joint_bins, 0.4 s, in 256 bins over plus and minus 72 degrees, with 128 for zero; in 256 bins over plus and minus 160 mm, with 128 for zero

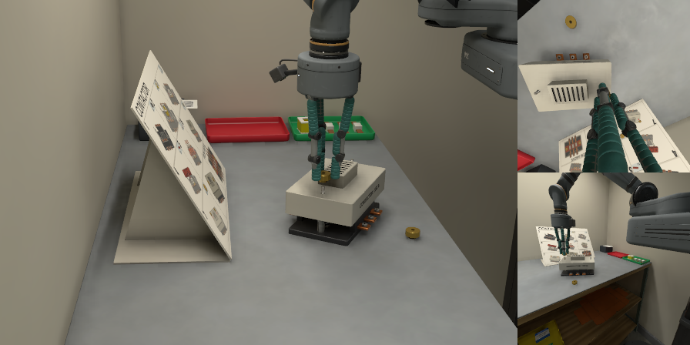R joints 6 -51 45 96 -11 45 -158, 500 269 976, 0 0 -100, -18 98 1, 23. Torso joints 877. Base. Camera 722 1446 1427, -9 -93 -36, -100 9 1

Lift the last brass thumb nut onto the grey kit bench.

111 140 132 110 123 144 195 32 128 128 128 128
